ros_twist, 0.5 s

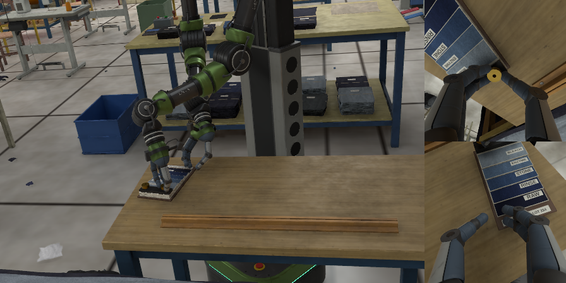R 418 149 889, 63 17 -76, 27 -96 1, 24, tips 0 -21 145, 12 20 147, -12 20 147. L 580 213 908, -1 -4 -100, 23 97 -4, 16, tips 0 17 145, 12 -15 146, -12 -16 146. Base. Camera 1219 1368 1670, -53 -73 -44, -77 63 -12

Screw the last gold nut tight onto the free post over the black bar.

right_twist: {linear: {x: 0.000, y: 0.000, z: 0.000}, angular: {x: 0.00, y: 0.00, z: 0.00}}
right_gripper: {position: 0.027}
right_thumb: {thumb_x: 0.000, thumb_y: 0.000, thumb_z: 0.000}
right_index: {index_x: 0.000, index_y: 0.000, index_z: 0.000}
right_middle: {middle_x: 0.000, middle_y: 0.000, middle_z: 0.000}
left_twist: {linear: {x: 0.002, y: -0.004, z: -0.001}, angular: {x: 0.01, y: 0.00, z: -1.63}}
left_gripper: {position: 0.001}
left_thumb: {thumb_x: 0.000, thumb_y: 0.000, thumb_z: 0.000}
left_index: {index_x: 0.000, index_y: 0.000, index_z: 0.000}
left_middle: {middle_x: 0.000, middle_y: 0.000, middle_z: 0.000}
cmd_vel: {linear: {x: 0.000, y: 0.000}, angular: {z: 0.000}}
